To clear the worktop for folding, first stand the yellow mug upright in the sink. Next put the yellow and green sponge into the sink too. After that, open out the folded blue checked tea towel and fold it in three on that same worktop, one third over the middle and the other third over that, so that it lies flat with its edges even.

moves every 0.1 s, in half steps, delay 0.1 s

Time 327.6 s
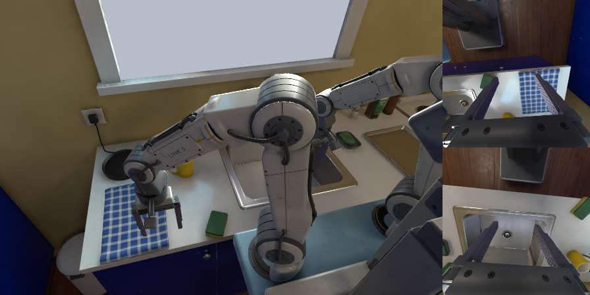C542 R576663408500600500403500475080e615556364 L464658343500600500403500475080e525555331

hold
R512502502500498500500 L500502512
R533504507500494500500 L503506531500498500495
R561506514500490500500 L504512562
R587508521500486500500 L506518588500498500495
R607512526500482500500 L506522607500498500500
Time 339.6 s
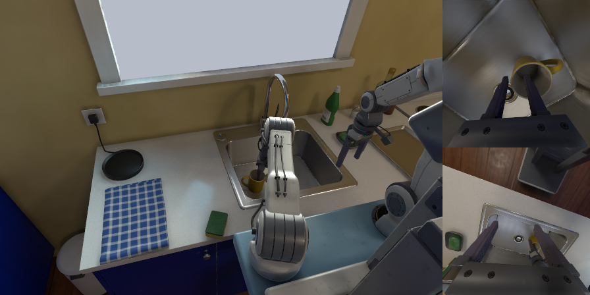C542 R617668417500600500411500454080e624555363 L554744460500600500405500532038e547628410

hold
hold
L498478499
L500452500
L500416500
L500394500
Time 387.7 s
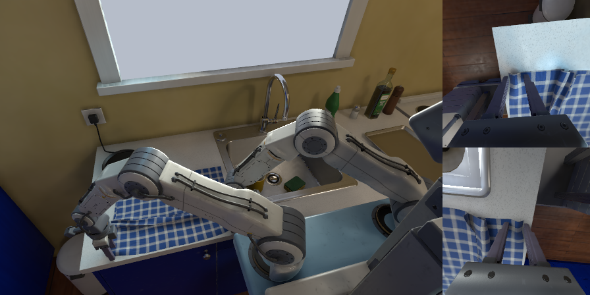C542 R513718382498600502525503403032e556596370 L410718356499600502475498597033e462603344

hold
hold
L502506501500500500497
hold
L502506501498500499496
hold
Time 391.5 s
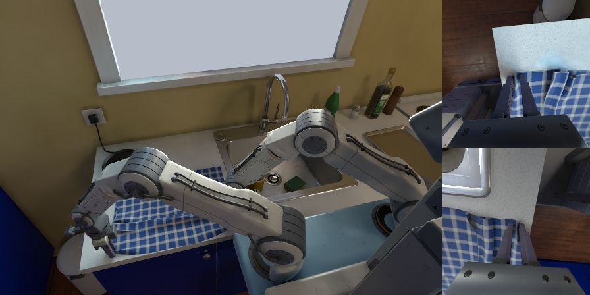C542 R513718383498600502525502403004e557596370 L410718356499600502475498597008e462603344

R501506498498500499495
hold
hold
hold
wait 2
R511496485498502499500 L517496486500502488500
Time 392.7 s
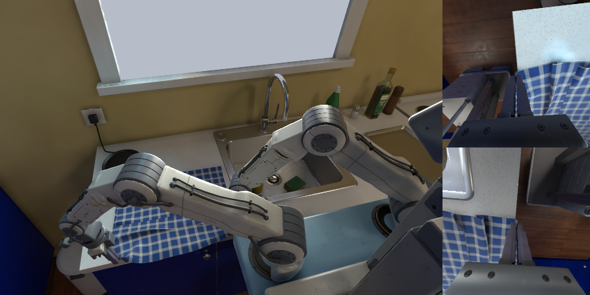C542 R518714372500600497524497403002e559591366 L418714346517598502475502597003e462603339

R531492408491494488500 L528492410504490477500
R524496429492496491500 L520498431503492483500
R514500459 L511498460
R505500482 L506500481500498496500
R501500494
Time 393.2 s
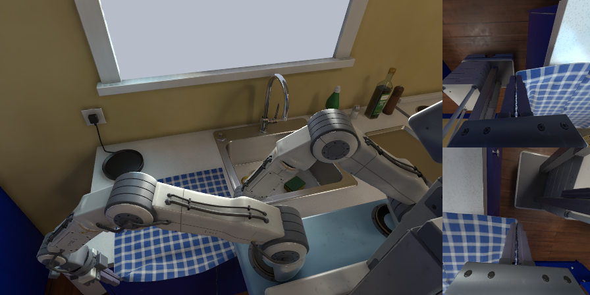C542 R524712356507599492527490404002e560588357 L423712330531595506470504595003e460605327

hold
hold
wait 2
R497486517497500505500 L497484517503500495500
R495470538493502512500 L494468536506502490500
R490448563494504519500 L489448560507504488500
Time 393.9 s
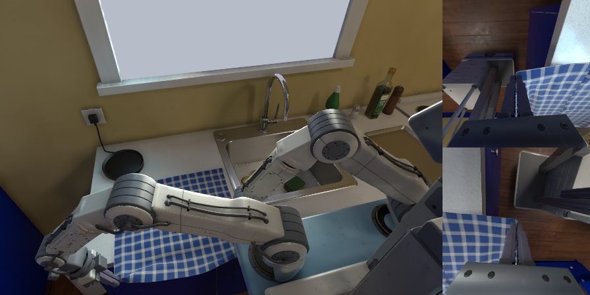C542 R524711356507599492527490404002e560587357 L423711330532595506470504595003e460605327

R488434583497506526500 L486436575507504488500
R484426594504506530500 L484428585507504492500
R483424600506506531500 L481424590
R482424602508504527500 L478424596504502500500
R481424604507506525500 L474424600503500502500
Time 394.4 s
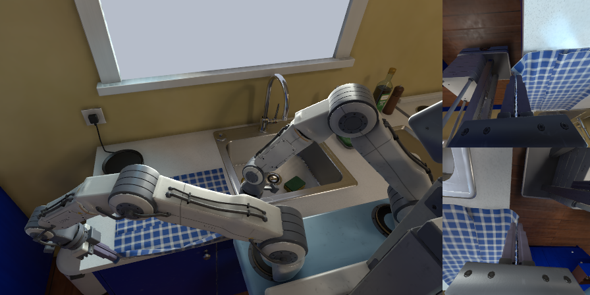C542 R521698373487599490525494403002e572576367 L420698346539592510473501596003e460605335

R477428606506506522500 L470428602504500505500
R475434610505506519500 L468434606504498509500
R474448616503504515500 L466450614507496513500
R473464620502504513500 L465466620506496517500
R472488622501504510500 L465488623508494518500
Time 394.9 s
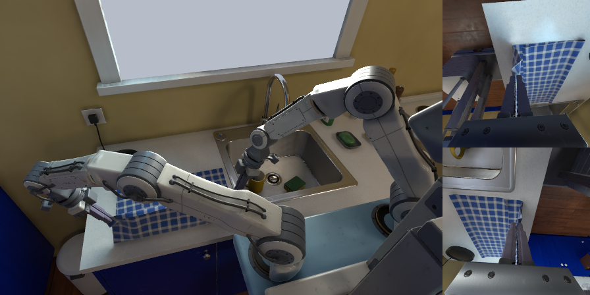C542 R515682397471596495521501402002e581571375 L413682369534593512472497596003e461607345

R471510621501502510500 L465508623510494519500
R471534617501502507500 L466534618510492519500
R471554612 L467554612512490520500
R475574601501502503500 L471574601512488520500
R478588588 L473586588510488519500
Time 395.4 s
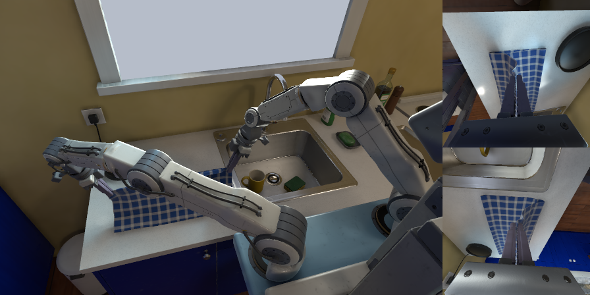C542 R509685423465594495520502402002e577582390 L406685396520596520469487594003e461617357

R482598573 L477594574509488517500
R485596558 L479592562507490516500
R489584544 L483578546507490513500
R492566530 L489560533506492510500
R496542519 L492536518
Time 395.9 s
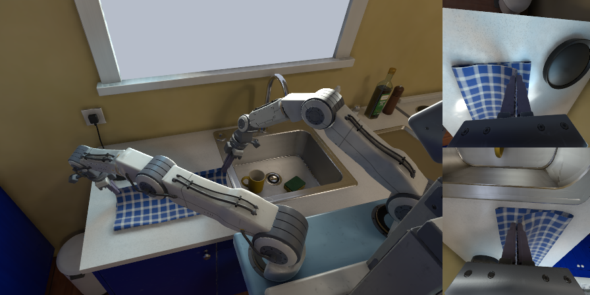C542 R505704439465593496519503402002e571602402 L401705412507596527463477590003e462629364

L496516507503498504500
hold
L498500499
R502500497500500500500
hold
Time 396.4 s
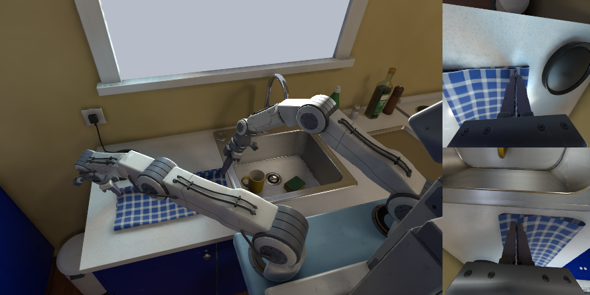C542 R504710442464593496519503402002e570607404 L400709414503596529462475589003e462631365

hold
R499512502497498501500 L496510507501498503500
R496526507496496500500 L492522514503496504500
R494534510495494502500 L491532520503494506500
R494534510496496503519 L490530522505492507519
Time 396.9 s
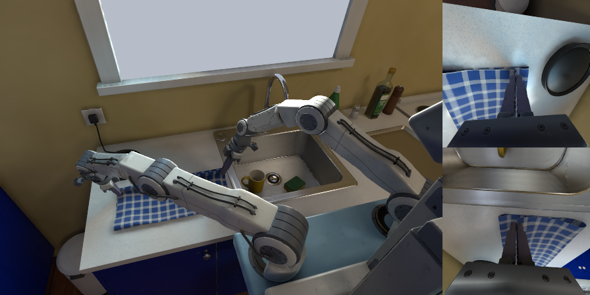C542 R504711443464593495520502402002e570609405 L400711415502596529461474588003e462633365

R494522515498498503500 L492518523505492507500
R491512520500498504511 L494506527506494506511
R489504528502500505500 L494498531506496506500
R489498533503502506500 L494494536507496508500
R489486533503502506500 L492484535507496508500
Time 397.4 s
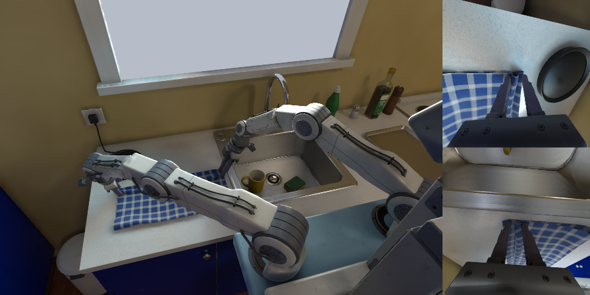C542 R502716447462592492523501403024e570616408 L398715421496594533459469585025e463635367

R491470527503500506507 L493468528505498507507
R501442514 L490442513
R514418499501498503520 L487420495502500501520
R532400479496496500500 L481408469501498498500
R547396462493496496519 L476406445500498496519
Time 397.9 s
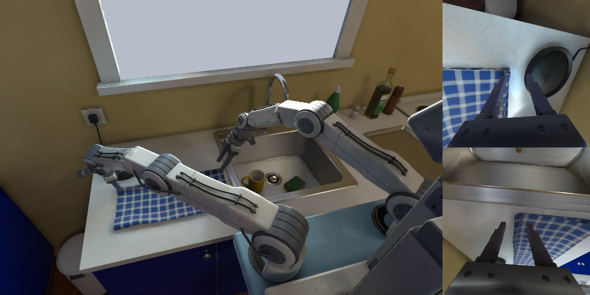C542 R502707451458591494522504403051e572613409 L396706426491593536459464584052e464630368

R556398454491496495500 L475406435499498497500
R557400452491496495509 L473404434498498499509
R550416459 L478416446
R537436470497496498500 L482436458500498500500
R521464482 L489464475
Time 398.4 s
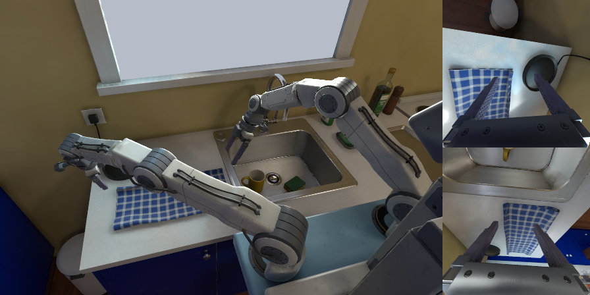C542 R513685443460591489525499403079e580591402 L391685413492593535457465583080e462619361

R509484492498498499500
hold
hold
hold
L511518504498504503486
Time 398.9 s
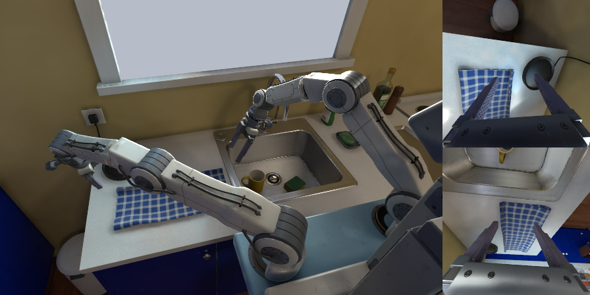C542 R515681440461591487526498403079e583587400 L389681410492593536456464583080e462618359

L523540508499508506460
L538570514499514511471
L548592516498518512470
L555606517498522512500
L556608518498522512491
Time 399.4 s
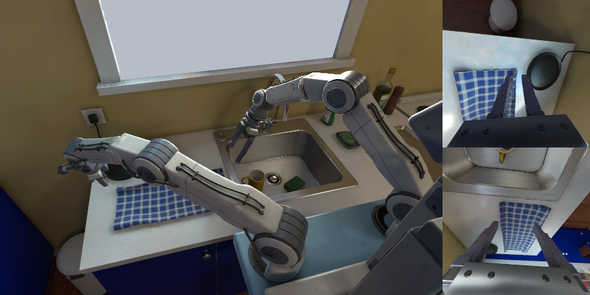C542 R515681440461591487526497403079e582587401 L395691412490593535464463586010e465610361

L544600520499518511500
L528586523498512508500
L509560533
L496536544
L487516552
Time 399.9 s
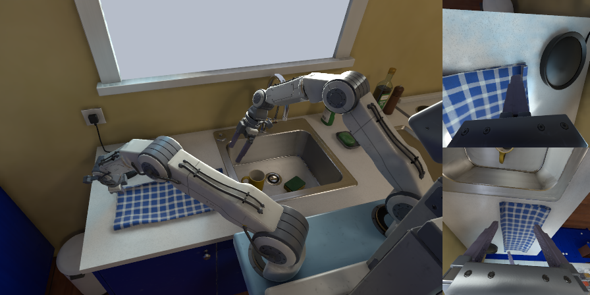C542 R515681440461591487526497403079e582587401 L403712417487593535478463590000e466614365

L486508554
L490510542
L493512528
L497510514
L499502506
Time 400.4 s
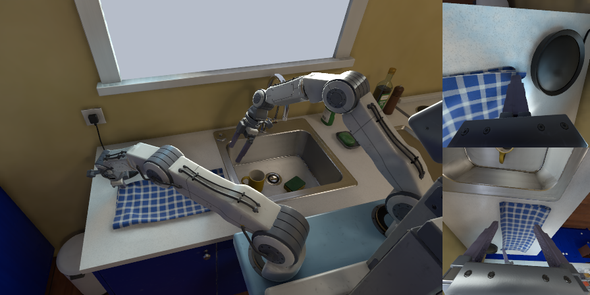C542 R515681440461591487526497403079e582587401 L401715427487593535478463590000e466626370

L500482500
L498456495500500500514
L493428484501496498500
L483410472500492496536
L474402456502486492500
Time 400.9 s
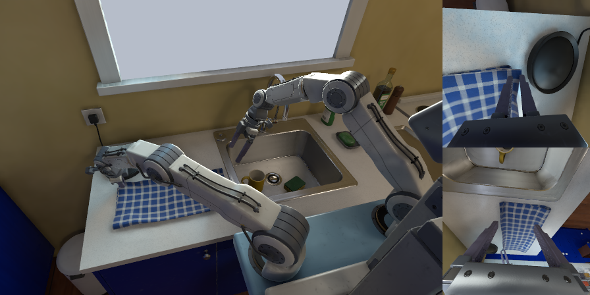C542 R515681440461591487526497403079e582587401 L400710427487593535477463590014e466622370

L465400444501482489526
L460404436502480488500
L460410436503480486512
L466424446502482488500
L474442460500486491500
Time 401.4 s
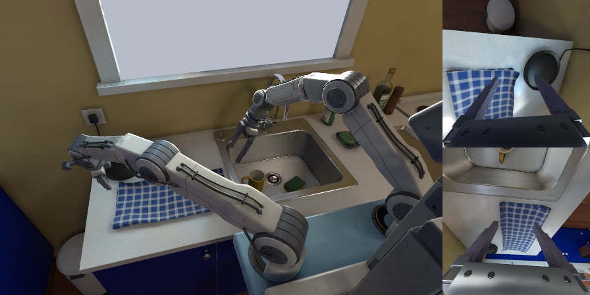C542 R515681440461591487526497403079e582587401 L393688416490593536463463585080e464614362

L487468479
L494486490
hold
hold
hold
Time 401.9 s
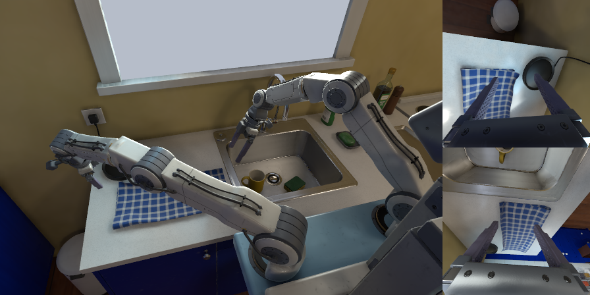C542 R515681440461591487526497403079e582587401 L389681410491593535456465583080e462617359

hold
hold
hold
hold
hold
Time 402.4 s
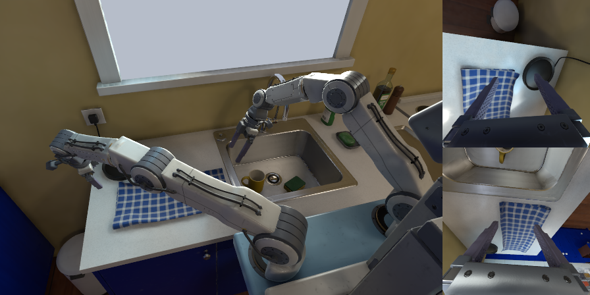C542 R515681440461591487526497403079e582587401 L389681410491593535456465583080e462617359

hold
hold
hold
hold
hold
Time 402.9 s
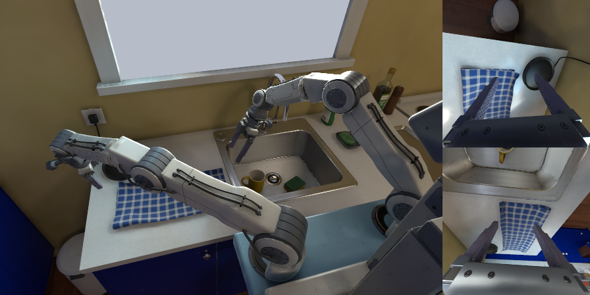C542 R515681440461591487526497403079e582587401 L389681410491593535456465583080e462617359

done
